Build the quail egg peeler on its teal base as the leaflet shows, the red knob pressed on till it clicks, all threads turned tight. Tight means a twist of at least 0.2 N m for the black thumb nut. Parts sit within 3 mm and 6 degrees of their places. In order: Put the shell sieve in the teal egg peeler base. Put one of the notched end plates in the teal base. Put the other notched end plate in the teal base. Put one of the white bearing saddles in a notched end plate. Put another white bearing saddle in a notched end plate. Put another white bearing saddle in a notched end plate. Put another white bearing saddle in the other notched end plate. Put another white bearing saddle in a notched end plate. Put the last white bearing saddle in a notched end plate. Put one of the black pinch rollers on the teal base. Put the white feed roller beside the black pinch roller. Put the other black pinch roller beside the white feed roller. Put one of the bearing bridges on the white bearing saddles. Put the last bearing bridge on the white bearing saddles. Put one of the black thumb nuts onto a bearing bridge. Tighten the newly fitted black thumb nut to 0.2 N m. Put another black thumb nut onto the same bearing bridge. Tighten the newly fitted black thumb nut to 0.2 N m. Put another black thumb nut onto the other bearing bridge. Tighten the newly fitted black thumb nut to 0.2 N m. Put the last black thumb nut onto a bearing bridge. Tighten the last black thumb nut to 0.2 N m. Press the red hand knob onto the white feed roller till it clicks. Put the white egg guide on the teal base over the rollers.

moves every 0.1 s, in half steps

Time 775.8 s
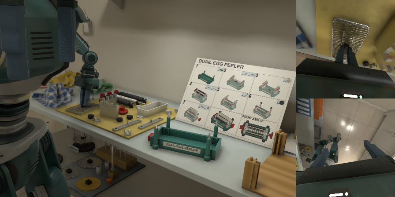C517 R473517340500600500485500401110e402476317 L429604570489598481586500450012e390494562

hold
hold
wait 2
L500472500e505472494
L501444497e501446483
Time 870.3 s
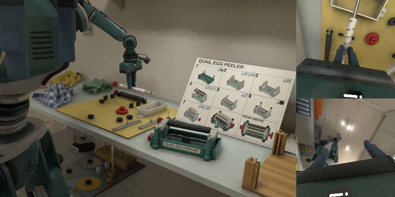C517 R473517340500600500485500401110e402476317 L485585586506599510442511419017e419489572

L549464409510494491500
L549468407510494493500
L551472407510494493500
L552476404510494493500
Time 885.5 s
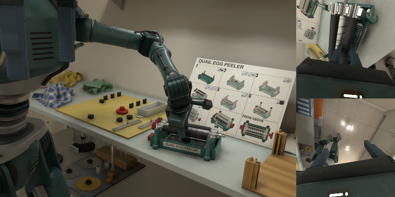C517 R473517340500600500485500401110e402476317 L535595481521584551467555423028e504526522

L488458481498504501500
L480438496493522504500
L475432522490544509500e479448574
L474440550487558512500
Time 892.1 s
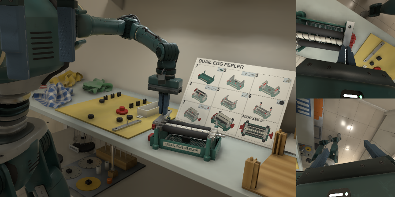C517 R473517340500600500485500401110e402476317 L517584496499600502409498542004e481514558

L500520500500500500500
L500520500
L500516500
L500510500
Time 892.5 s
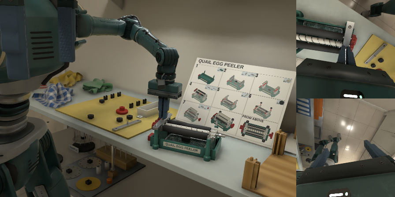C517 R473517340500600500485500401110e402476317 L517588496499600502409498542004e481514557

hold
hold
L498502501500500500514
hold
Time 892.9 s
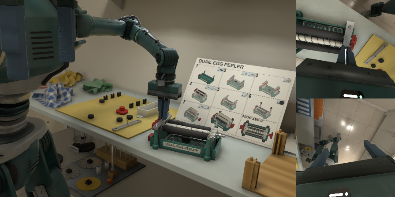C517 R473517340500600500485500401110e402476317 L517589496499600502409498542011e481514558

hold
hold
hold
hold
L498476501500502500504
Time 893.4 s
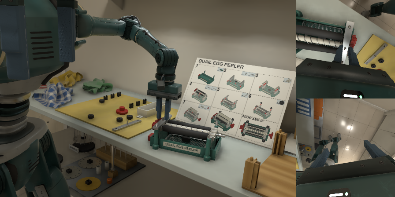C517 R473517340500600500485500401110e402476317 L517588496499600502409498542018e481514558

L492454507
L467456529500508500500
L439472554500514500500
L425492567498516501500
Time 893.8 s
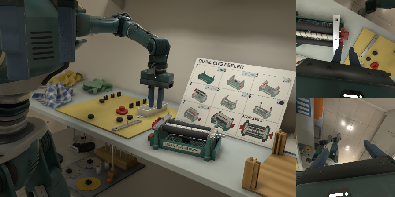C517 R473517340500600500485500401110e402476317 L508580504499600501413499549022e472512564

L421512568498518501500
L424532565500518500500
L429544562500516500500
L432554559500514500500
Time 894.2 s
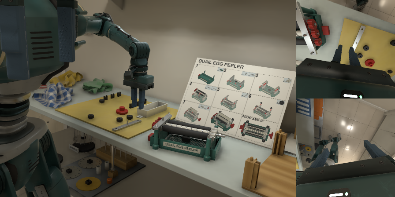C517 R473517340500600500485500401110e402476317 L492588518500600500420500560022e450513574

L439556552500512500500
L457550536500510500500
L477538520
L492520509501502502500
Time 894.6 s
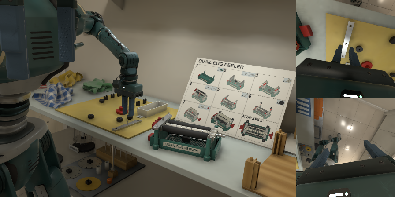C517 R473517340500600500485500401110e402476317 L484598525500600500423500564022e438512576

hold
hold
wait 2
L498518501
L498536501
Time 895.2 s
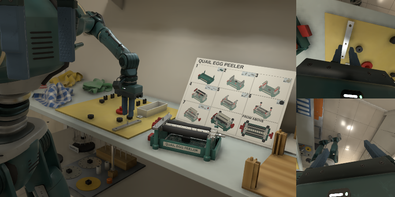C517 R472517340500600500485500401110e402476317 L484599525499600500423499564022e439512575

L498538501
L499528498
L500516500
hold
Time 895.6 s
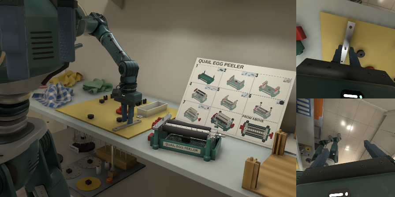C517 R473517340500600500485500401110e402476317 L483605525499600500423499564022e443513575

hold
hold
L499500498500500500478
hold
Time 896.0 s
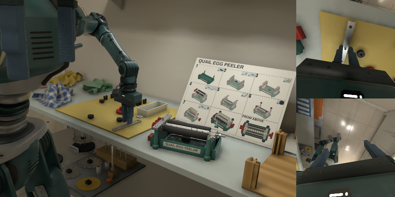C517 R473517340500600500485500401110e402476317 L483605525499600500423499564014e443513575

L500500500
hold
hold
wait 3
L507478496
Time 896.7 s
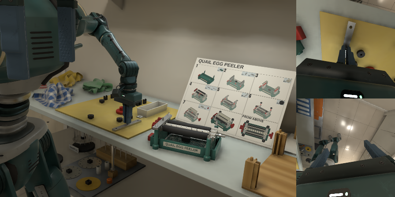C517 R473517340500600500485500401110e402476317 L483605525499600500423499564004e443513575

L519454488502498499500
L542440474500494500500
L563436462500492500500
L576436454500492500500
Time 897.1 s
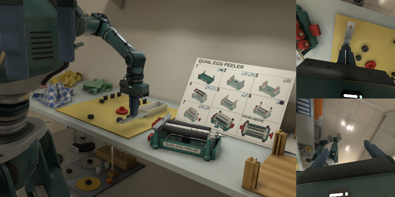C517 R472517340500600500485500401110e402476317 L492594520499600501421499561004e448513574

L578438453500492500500e579496478
Re500498500 L579440450500490500500e581488471
L581444450500490500500e584486466
L583454449500490500500e584488459
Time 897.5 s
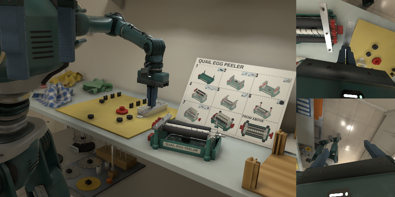C517 R472517340500600500485500401110e402476317 L509581509499600501417499556004e466512568

L584462447499490498500e579484450
L589470443499490498500
L592478444500490500500
L590490445500490500500
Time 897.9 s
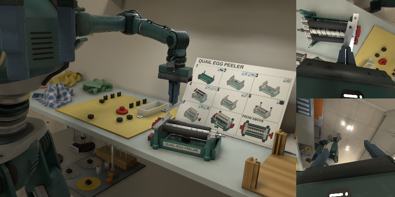C517 R472517340500600500485500401110e402476317 L528574498499600501413498549004e483509556

L591502443499490498500
L591512443499490498500
L592520444501490497500e561506412
L585528449501490497500e551508415
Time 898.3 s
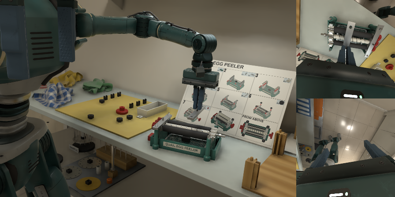C517 R473517340500600500485500401110e402476317 L548576485498600501410498543004e498510538

L574530456499492498500
L546530473
L520528490499498498500
L506518500
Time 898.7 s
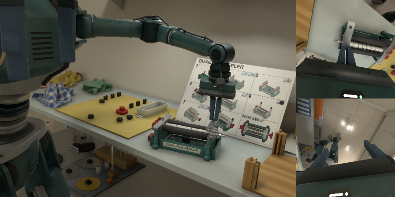C517 R473517340500600500485500401110e402476317 L559582478499600501408499539004e503514526

hold
hold
hold
hold
L500508500
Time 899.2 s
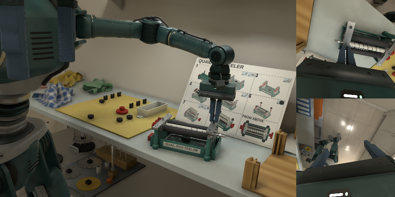C517 R473517340500600500485500401110e402476317 L559583479499600501408499539004e503514526

L500516500499500498500
L500520500
L500518500
L500518500
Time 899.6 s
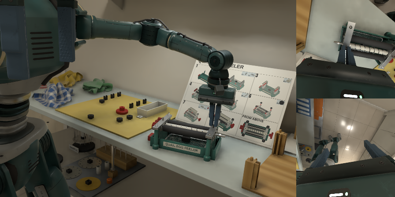C517 R473517340500600500485500401110e402476317 L559587479500600500408500539004e503516526

L500518500
hold
hold
L500504500500502500514
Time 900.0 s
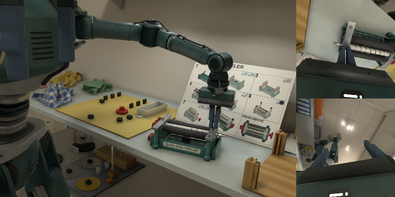C517 R472517340500600500485500401110e402476317 L559588479500600500408500539006e503517526

hold
hold
hold
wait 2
L498476501500498500521
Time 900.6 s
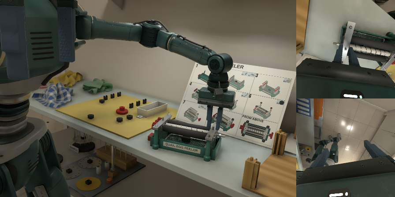C517 R473517340500600500485500401110e402476317 L559589479500600500408500539018e503517526

L492456507500490500500
L467458529499468498500
L441476554500444500500e465474576
L430486566500432500500
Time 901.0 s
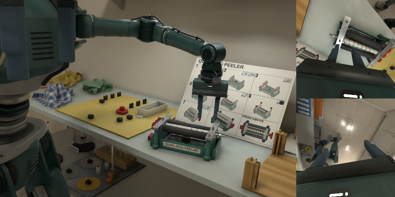C517 R473517340500600500485500401110e402476317 L552581485501600501402501517039e499513536

L426494565500428500500
L424500565501426502500
L423502568499426503500
L425504569498426501500
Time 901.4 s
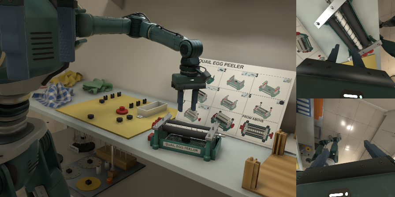C517 R473517340500600500485500401110e402476317 L536581499500600501407501464039e486511553

L425508569500426500500
L425514567501426502500
L424516565501428502500
L425518567500428500500
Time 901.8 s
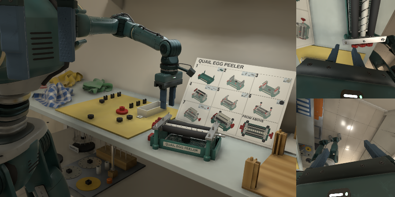C517 R473517340500600500485500401110e402476317 L520583513500600501440501420039e469513566

L425522567500426500500
L425526567501426502500
L426528567501428502500
L426532567500428500500
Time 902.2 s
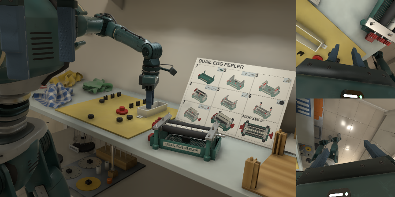C517 R473517340500600500485500401110e402476317 L503588528500600501491501400039e448513574

L426534565500428500500
Re502500499 L426536565500428500500e406496508
L433534561500436500500e415498501
L454530541500454500500
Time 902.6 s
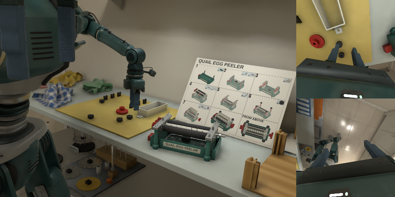C517 R472517340500600500485500401110e402476317 L488596542500600501542501409039e428512576

L474526523500474500500
L490516509500490500500
hold
hold
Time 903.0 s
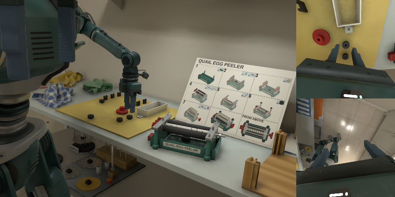C517 R472517340500600500485500401110e402476317 L484600545499600501552501415039e425511576

hold
L500500500
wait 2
L500516500
L502534499498500501500
L502534499
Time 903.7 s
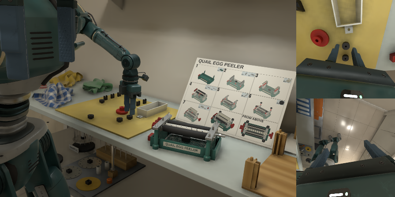C517 R472517340500600500485500401110e402476317 L484603544499600500552501415039e428511576

L500526500
L500514500
hold
hold
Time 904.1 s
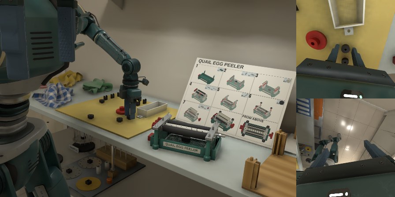C517 R473517340500600500485500401110e402476317 L484607544499600500552500415039e430511576

hold
L500500500499500498461
hold
hold
hold
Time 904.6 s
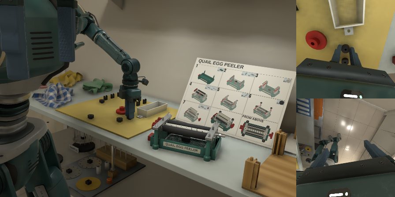C517 R472517340500600500485500401110e402476317 L484607544500600500552500415026e430511576

hold
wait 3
L506480494500494500500
L516460485500482500500
L540452467500460500500
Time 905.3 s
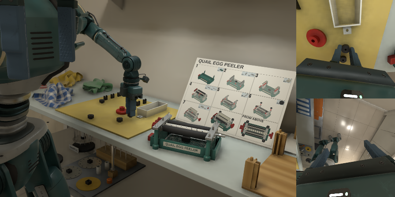C517 R473517340500600500485500401110e402476317 L486602543500600500557500418026e429511576

L559452448500440500500
L569452439500430500500
L571452438500426500500
L569452439500426500500
